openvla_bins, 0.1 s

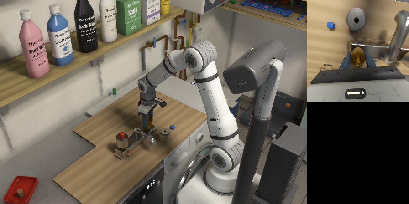R -26 96 1628, 0 79 61, -48 53 -70, 41. Base. Camera 1147, 0 -80 -61

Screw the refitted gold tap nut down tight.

128 128 128 128 128 128 74 128 128 128
